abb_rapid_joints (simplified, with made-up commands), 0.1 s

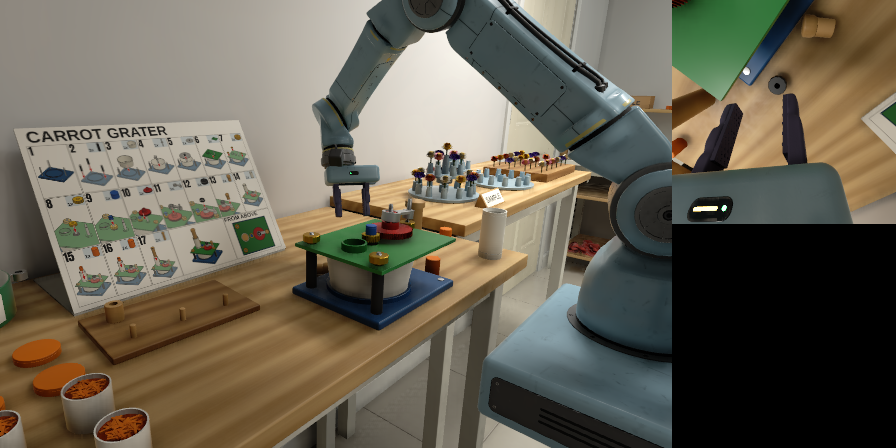R joints -13 43 -22 91 4 83 -6, 562 36 105, -31 23 -92, 62 78 -1, 43. Torso joints 507. Camera -3 691 328, 64 -72 -28, -75 -67 2
MoveAbsJ [-12.9,43.5,-21.5,91.4,3.7,83.3,-5.7], v10, fine, tool0;
g_MoveTo 43.4;
Set_torso [507.1];

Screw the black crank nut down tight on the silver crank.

MoveAbsJ [-10.6,49.4,-18.3,86.7,0.7,84.4,-12.3], v300, fine, tool0;
